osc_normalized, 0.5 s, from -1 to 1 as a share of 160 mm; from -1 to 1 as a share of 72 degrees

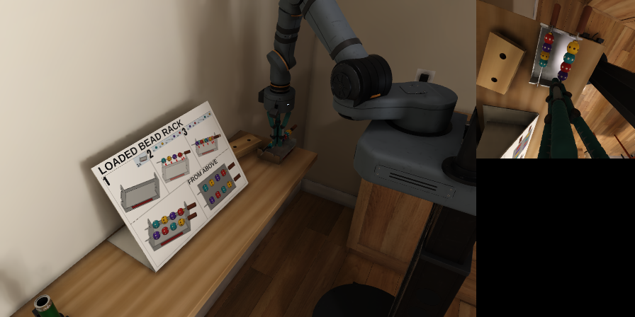R 472 -78 73, 0 0 -100, -51 -86 0, 7. Base. Camera 17 854 724, 45 -68 -57, -84 -54 -2

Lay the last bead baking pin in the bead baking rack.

[0.002, -0.006, -0.181, 0.000, 0.000, 0.000, 1.00, 0.000, 0.000, 0.000]
